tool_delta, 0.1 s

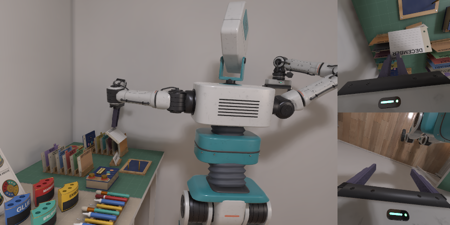R 601 186 1358, 0 100 0, -100 0 -7, 128. L -314 365 1499, -12 99 3, -16 1 -99, 18. Base. Camera 561, 1 17 98, 100 -6 0

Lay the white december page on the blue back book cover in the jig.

R500500500 L536521518499519499482
